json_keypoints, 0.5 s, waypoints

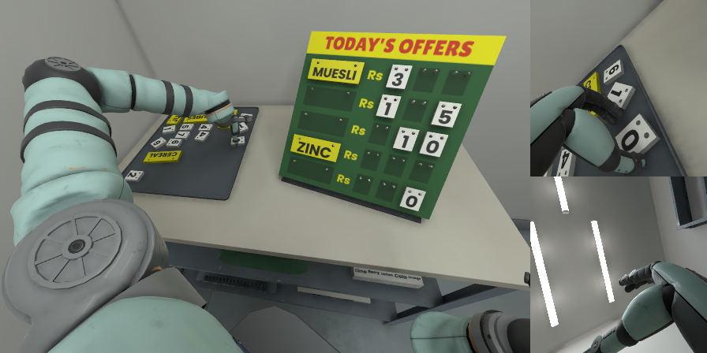R 289 -112 315, 15 44 89, 5 -90 44, 81, tips 13 -10 103, 18 89 104, 3 90 105. L 506 536 31, 0 0 -100, -74 -68 0, 50, tips 13 -8 105, 18 -70 105, 3 -71 105. Base. Head 39 42. Camera 140 54 483, 46 47 -75, 62 -78 -10
{"right": {"points": [271.2, -165.1, 209.2, 286.3, -66.9, 293.3, 291.3, -157.2, 337.5], "thumb": [12.6, -10.4, 103.3], "index": [17.8, 89.1, 104.3], "middle": [3.4, 89.7, 105.3]}, "left": {"points": [506.4, 536.0, 151.4, 480.6, 512.3, 31.4, 532.1, 559.5, 31.3], "thumb": [13.2, -8.2, 104.5], "index": [17.9, -70.3, 105.2], "middle": [3.4, -71.0, 105.3]}, "base": [0.0, 0.0, 0.000], "head": [0.680, 0.733]}

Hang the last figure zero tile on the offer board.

{"right": {"points": [271.1, -165.2, 209.2, 286.2, -67.1, 293.3, 291.2, -157.3, 337.5], "thumb": [12.6, -10.3, 103.3], "index": [17.8, 89.0, 104.3], "middle": [3.4, 89.6, 105.3]}, "left": {"points": [507.0, 535.6, 138.0, 482.4, 513.0, 18.1, 531.4, 558.0, 17.9], "thumb": [12.2, -9.8, 104.6], "index": [17.9, -69.4, 105.2], "middle": [3.4, -69.1, 105.3]}}
